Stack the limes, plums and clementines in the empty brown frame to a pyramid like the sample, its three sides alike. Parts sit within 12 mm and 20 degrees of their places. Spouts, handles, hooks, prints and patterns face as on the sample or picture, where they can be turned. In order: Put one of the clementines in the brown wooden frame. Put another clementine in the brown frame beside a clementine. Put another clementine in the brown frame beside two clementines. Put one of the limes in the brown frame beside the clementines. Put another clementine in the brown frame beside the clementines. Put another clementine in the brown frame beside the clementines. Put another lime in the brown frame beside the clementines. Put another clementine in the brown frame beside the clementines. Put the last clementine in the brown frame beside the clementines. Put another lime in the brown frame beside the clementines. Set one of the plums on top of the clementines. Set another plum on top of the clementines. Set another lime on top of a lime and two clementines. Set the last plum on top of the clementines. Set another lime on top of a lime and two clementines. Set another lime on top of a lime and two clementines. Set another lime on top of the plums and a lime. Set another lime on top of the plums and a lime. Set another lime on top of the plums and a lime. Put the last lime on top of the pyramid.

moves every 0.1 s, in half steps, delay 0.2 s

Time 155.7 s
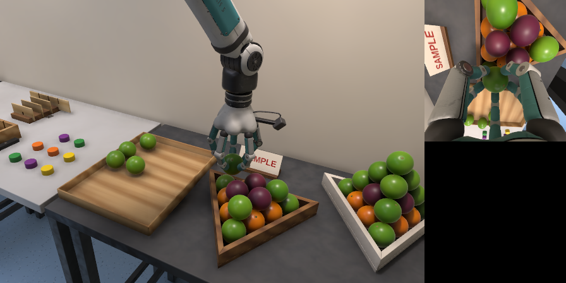C529 R516604415500600500404500473046t500470646i529491647m519525646r481525646l471491646e459469368

hold
hold
R498514498
R498528498
R498530498
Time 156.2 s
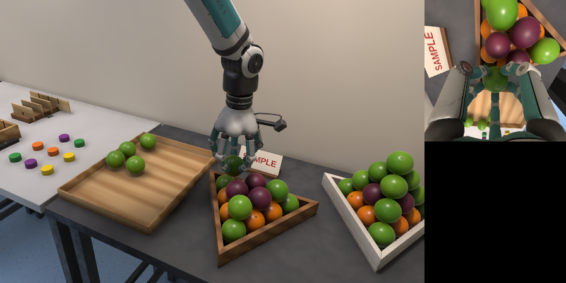C529 R516604414500600500404500473046t500470646i529491647m519525646r481525646l471491646e460470369

R500522498t500508497i488503495m493490495r507492496l511502495
R500516496t500503499i496501499m498497499r502497499l504501499
R500508498t500499500i501500500m500501500r499500500l499500500
hold
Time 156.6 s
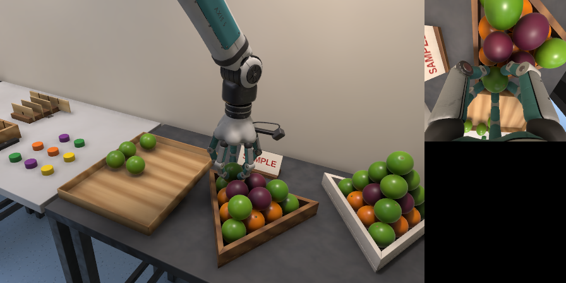C529 R516611415500600500404500473046t500470647i529491647m519525646r481525646l471491646e461474370

Rt500499500m500501500r500501500
Ri501500500m501500500r500501500l500500499
Rt500498500i502499500m502502500r499502500l498499500
Rl498499500
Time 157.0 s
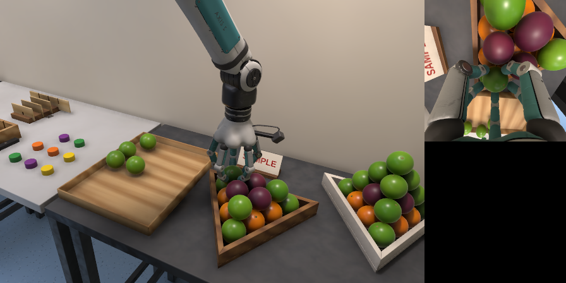C529 R516612415500600500404500473050t500468647i531490647m520527647r480527646l469491647e461474370

Ri502499499
Rm499499500r501499500
hold
R498494496
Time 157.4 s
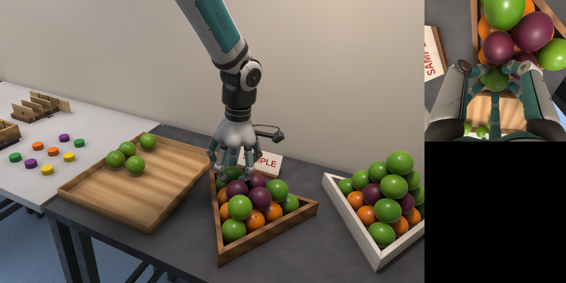C529 R516612415500600500404500473054t500466647i532489646m521529647r479528646l467490647e461474370

R498484496
R494470500500502500500t500498500i502500501m501501500r499501500l498500500
R480456507500504500500m501502500l498499500
R458452514500508500500t500498500r499502500
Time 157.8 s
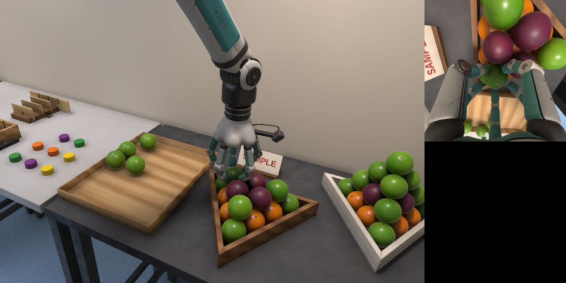C529 R515610414500600500404500473051t500466647i533489646m520527647r480527646l467490647e460472369

R433462525500514500500i501500500
R415480533500518500500r499501500
R407494537500520502500
R405504538500520502500
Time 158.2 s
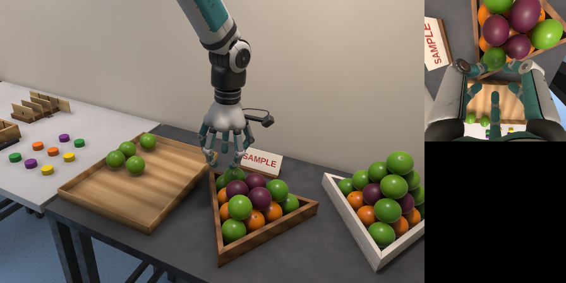C529 R505601419501600500402501481056t500464647i534489647m521529647r479529646l465489647e452463371

R405510536500520500500
R405512536500518500500
R407514535500518502500
R409518537502520502500
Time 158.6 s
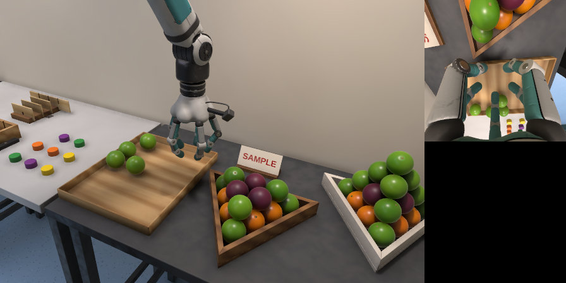C529 R484603427501600500400501495056t500464647i535489647m521529647r479529646l465489647e443461377

R407520535502520500500
R409522535500518500500
R411526533500518502500
R419528531502518502500
